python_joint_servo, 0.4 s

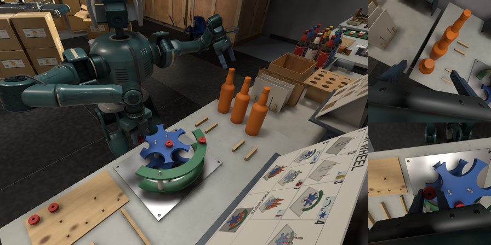R joints 110 41 -105 113 -77 83 -124, 409 -149 175, 0 0 -100, -22 98 0, 29. L joints 140 105 -97 132 -95 107 43, 313 453 302, 50 18 -85, 35 -94 0, 110. Torso joints 367. Base. Camera 919 -362 724, -57 49 -65, 63 78 3
right.servo_j([1.923, 0.719, -1.831, 1.965, -1.336, 1.454, -2.163])
right.gripper.move(0.029)
left.servo_j([2.450, 1.834, -1.692, 2.305, -1.660, 1.876, 0.749])
left.gripper.move(0.110)
torso.move(0.367)
base.move(0.000, 0.000, 0.000)

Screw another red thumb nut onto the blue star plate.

right.servo_j([1.879, 0.433, -1.738, 1.789, -1.307, 1.477, -2.641])
right.gripper.move(0.000)
left.servo_j([2.452, 1.831, -1.690, 2.303, -1.658, 1.878, 0.750])
